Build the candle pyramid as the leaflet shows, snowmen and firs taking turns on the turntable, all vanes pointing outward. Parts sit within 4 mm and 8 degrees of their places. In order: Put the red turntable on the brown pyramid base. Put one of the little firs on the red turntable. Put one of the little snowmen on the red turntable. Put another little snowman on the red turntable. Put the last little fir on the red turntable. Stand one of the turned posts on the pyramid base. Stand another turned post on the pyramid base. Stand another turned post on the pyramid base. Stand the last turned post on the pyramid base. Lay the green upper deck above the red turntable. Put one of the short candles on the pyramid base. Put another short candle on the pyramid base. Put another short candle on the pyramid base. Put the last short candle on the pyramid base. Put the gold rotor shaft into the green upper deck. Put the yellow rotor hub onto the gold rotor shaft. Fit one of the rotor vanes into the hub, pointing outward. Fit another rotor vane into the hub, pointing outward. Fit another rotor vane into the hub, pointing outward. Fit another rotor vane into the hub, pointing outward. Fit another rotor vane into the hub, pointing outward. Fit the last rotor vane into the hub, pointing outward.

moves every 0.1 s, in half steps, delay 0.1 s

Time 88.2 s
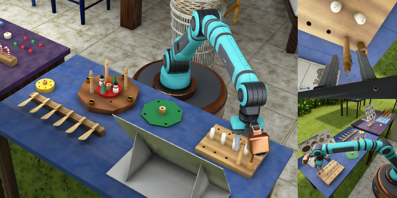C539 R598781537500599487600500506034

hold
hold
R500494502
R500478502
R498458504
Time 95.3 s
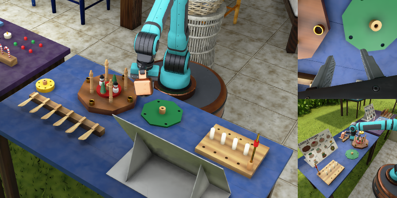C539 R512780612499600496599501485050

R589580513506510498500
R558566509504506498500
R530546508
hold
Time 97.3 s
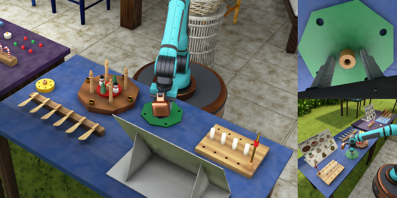C539 R527803614500600500598500479050

R500498502500500500460
R500496502500500500471
R498492504
R496470504
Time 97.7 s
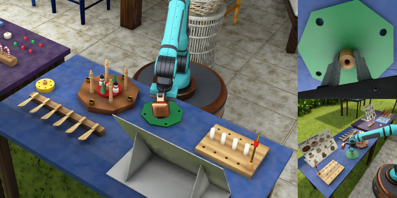C539 R527803614500600500598500479026

R492440506
R475400511
R455370517
R430358526
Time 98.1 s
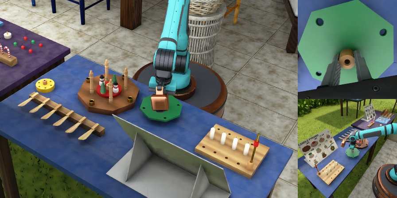C539 R525792615500600500598500479026

R414358531
R402366537
R393376542
R383392553
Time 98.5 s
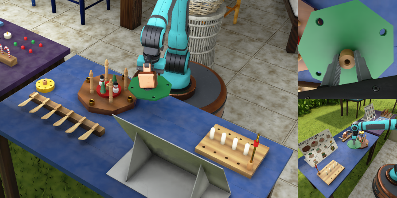C539 R511769620500600500598500479026

R372414565
R362444574
R357470580
R363504578
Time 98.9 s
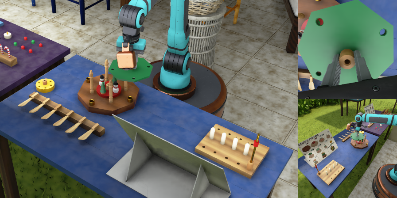C539 R489755630501600500598499479026

R378530571
R411546551
R446548531
R477534515500498502500
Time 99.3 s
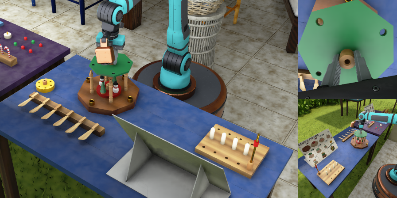C539 R470760641501600500598499479026

hold
hold
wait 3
R502498500
hold
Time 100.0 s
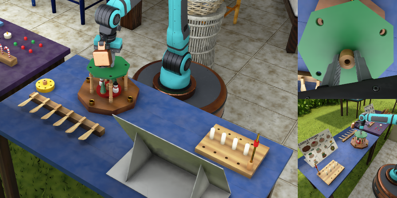C539 R468763642500600500598500480026

hold
R502506500500502500500
R502514500
R502520500
R502522500
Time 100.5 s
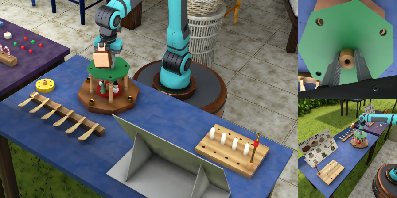C539 R468765642500600500598500479026

R502520502
R502518502
R500510502
R500504502
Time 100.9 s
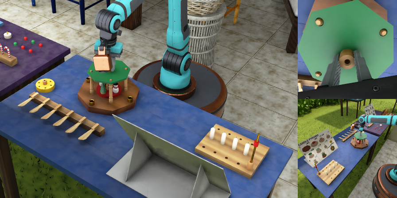C539 R468769642500600500598500479026

hold
hold
R502502502500500500512
hold
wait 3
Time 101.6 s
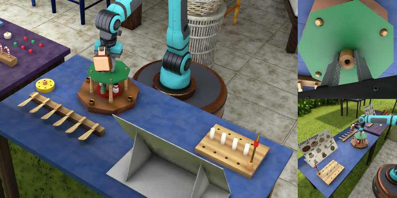C539 R468769642500600500598500479037

hold
R502484500
R502462498
R515440489500506500500
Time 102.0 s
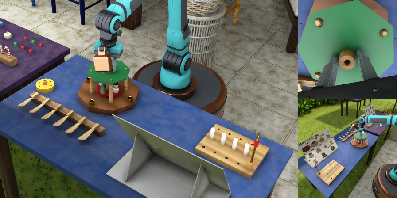C539 R468769641500600500598500479038

R538430474500512500500
R569438452500522500500
R600454434500528500500
R623474421500532500496
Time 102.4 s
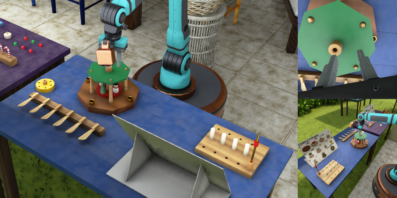C539 R478757634500600500595500469038

R633490415500532500500
R637502414500532500500
R637512414500532500500
R637518416498532498500
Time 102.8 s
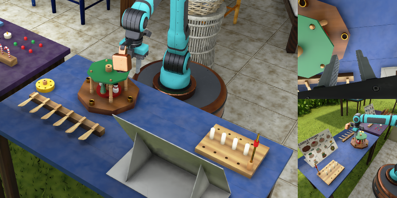C539 R497757621499600501588501453034

R637522416498532498500
R635524417498532498500
R637524418498532500500
R635526417500530498500
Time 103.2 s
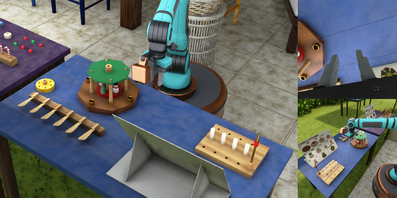C539 R521761607499600500578501437034

R635522417498530498500
R635522415498530498500
R635520415498532500500
R635524417500532500500
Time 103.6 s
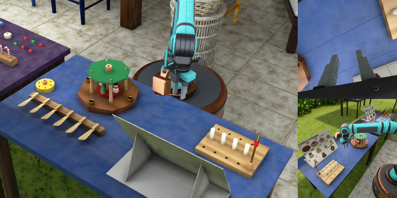C539 R547765590499600500563500422034

R633534419500532498500
R622548425500528498500
R610562432498526498500
R585566447498520498500
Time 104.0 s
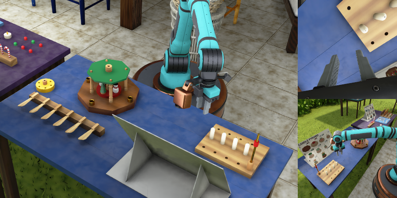C539 R566772578499600501550501413034

R558560465498514498500
R531542484
R512522495
hold
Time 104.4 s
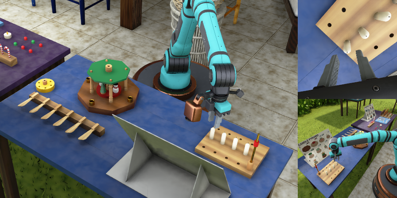C539 R576782572500600500543500410034

R500498502500500500500
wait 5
R498496504
hold
hold
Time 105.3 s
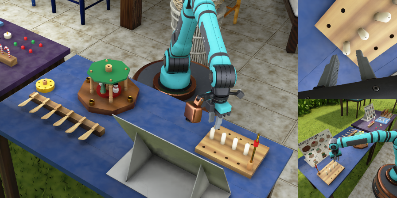C539 R576782572500600500543500410034

hold
hold
R498512504
R498526504
R498540504
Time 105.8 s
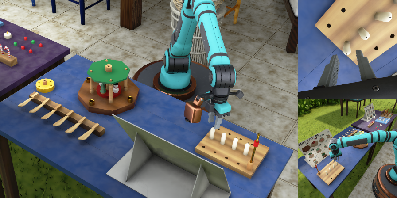C539 R576784572500600500543500410034

R500544502
R500538502
R500528502
hold
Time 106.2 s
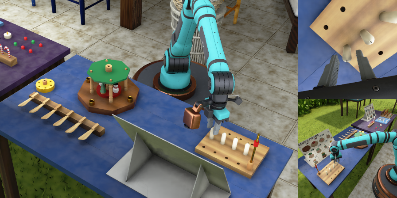C539 R576791572500600500543500410034

R500504504500500500466
hold
hold
hold
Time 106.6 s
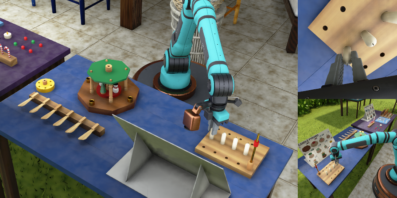C539 R576792572500600500543500410016

R500494502
R500480502
R498460502
R492436506
R477422511
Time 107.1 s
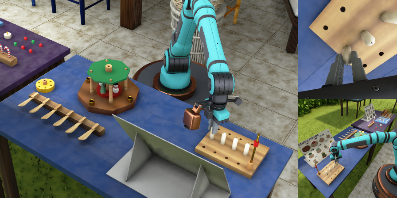C539 R576790572500600500543500410016

R443420521
R404428531
R372442539
R355456542
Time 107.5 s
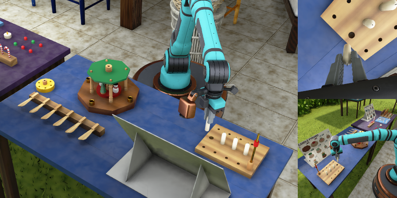C539 R568778575500600500543500410016

R349468546
R345474547500498502500
R345480547
R345482547
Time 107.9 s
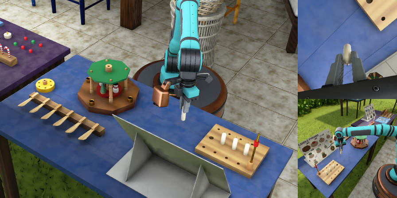C539 R543772582501600500543500410016

R345484547
R343486547
R343486549
R343488549
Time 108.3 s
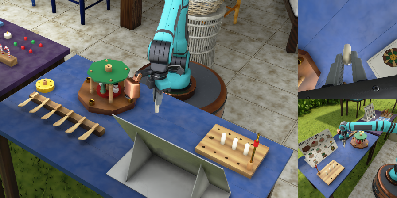C539 R516769589500600500544500410016

R345490551500498502500
R345492551
R345494553
R347498555
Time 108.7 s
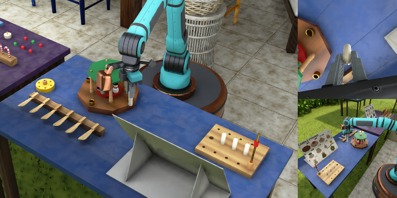C539 R486768598500600500544500410016

R348504560500500500500
R356514564
R380530569500502500500
R410546571
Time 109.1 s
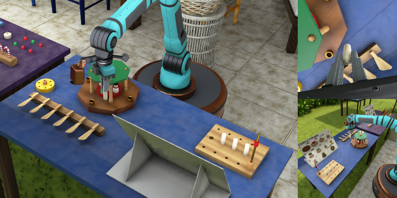C539 R461769608501600500544499410016

R447554557500502502500
R474550539500502502500
R491534518
hold
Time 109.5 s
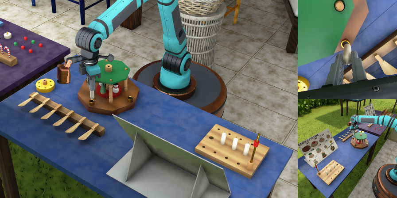C539 R451777617501600500543499410016

R502502502
hold
hold
hold
hold
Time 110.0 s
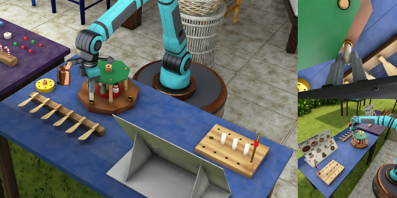C539 R451779618500600500543500410016

R504498500
hold
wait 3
R500506500
R498514500502500498500
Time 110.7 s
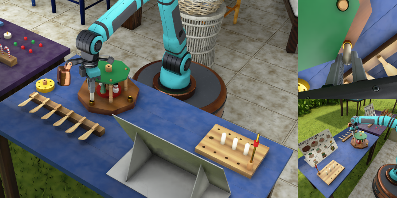C539 R451779617500600500543500410016

R498522500
R498524502
R500524502
R502524502
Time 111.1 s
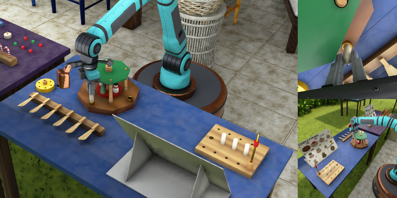C539 R451783617501600501543500410016

hold
R502506502
hold
hold
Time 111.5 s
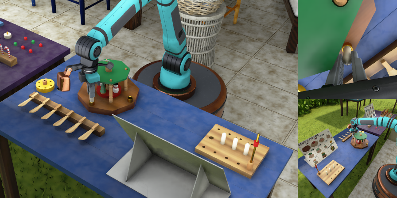C539 R451786617501600501543500410016

R500500500500500500510
R500500500500500500509
hold
R502498502
